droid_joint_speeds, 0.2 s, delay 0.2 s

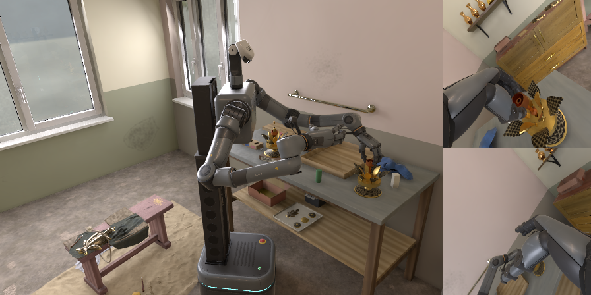R joints -22 51 36 111 -50 56 -154, 440 -344 456, 20 98 -6, 98 -20 -2, 96, tips 17 -10 123, 28 100 125, 6 105 125, -18 104 121. L joints 48 13 -20 62 -135 57 157, 689 -48 172, 13 -11 -99, -71 69 -17, 31, tips 17 -21 123, 26 -70 124, 6 -69 125, -14 -43 56. Torso joints 663. Base. Camera 294 -1582 933, -19 89 -41, 98 18 -7

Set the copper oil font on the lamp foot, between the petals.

[0.00, 0.00, 0.00, 0.00, 0.00, 0.00, 0.00, 0.00, 0.000, 0.000, 0.000, 0.000, 0.000, 0.000, 0.000, 0.000, 0.000, 0.000, 0.000, 0.000, -0.01, -0.01, 0.00, -0.02, 0.00, -0.03, -0.02, 0.83, 0.000, 0.000, 0.000, 0.000, 0.000, 0.000, 0.000, 0.000, 0.000, 0.000, 0.000, 0.000, 0.000, 0.000, 0.000, 0.00]
